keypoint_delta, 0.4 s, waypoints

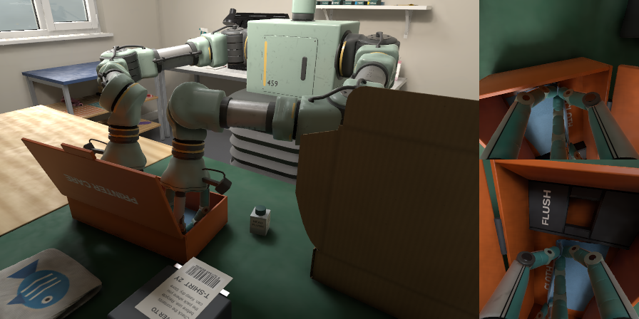R -252 402 595, -9 98 -19, 75 19 63, 5, tips 0 -7 146, 8 7 147, -10 8 148. L -109 400 519, -10 98 -19, -9 -20 -98, 4, tips 0 7 146, 9 -7 147, -9 -7 147. Camera 431, 0 43 90, 100 -1 0

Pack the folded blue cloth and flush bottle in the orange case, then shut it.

R500497500461491467538510531t500468500i525511499m477511498 L500497500496492458504509542t500525500i518492499m482492499
